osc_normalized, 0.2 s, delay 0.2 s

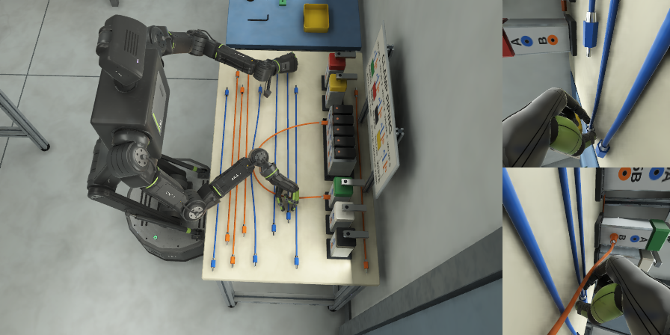R 538 -215 12, 4 -79 -62, 100 3 4, 10, tips 14 29 124, 15 65 125, 6 44 74, -10 40 66, -22 40 59. L 532 447 13, 0 79 -61, -100 -2 -3, 4, tips 15 -33 124, 15 -61 125, 6 -43 74, -10 -40 66, -22 -39 59. Base. Camera 449 -786 1607, -3 42 -91, 100 4 -1

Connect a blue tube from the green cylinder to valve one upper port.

[0.007, -0.041, 0.001, 0.000, 0.000, 0.000, 0.55, 0.001, -0.006, -0.002, -0.006, 0.002, -0.006, 0.000, 0.000, 0.000, 0.000, 0.000, 0.000, 0.000, 0.000, 0.000, 0.000, 0.000, 0.000, 0.000, 0.000, 0.000, 0.83, 0.000, 0.000, 0.000, 0.000, 0.000, 0.000, 0.000, 0.000, 0.000, 0.000, 0.000, 0.000, 0.000, 0.000, 0.000, 0.000, 0.000, 0.000]
